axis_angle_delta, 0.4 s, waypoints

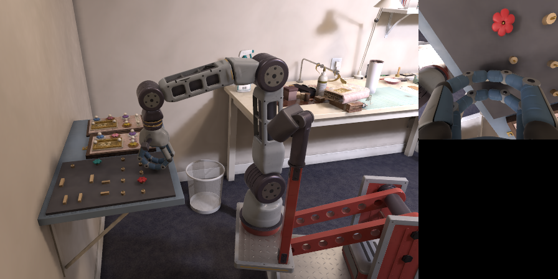R 655 140 837, 0 -5 -100, 100 -5 0, 0, tips 19 -7 130, 18 6 130, -18 6 130, -18 -7 130. Base. Camera 387 1019 1382, 9 -89 -44, -99 -11 0

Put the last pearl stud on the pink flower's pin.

position: 0.0 -1.1 0.0; thumb: 0.0 0.1 -0.1; index: 0.0 -0.2 -0.2; middle: 0.0 -0.2 -0.1; ring: 0.0 0.2 -0.1
base: 0.0 0.0 0.0
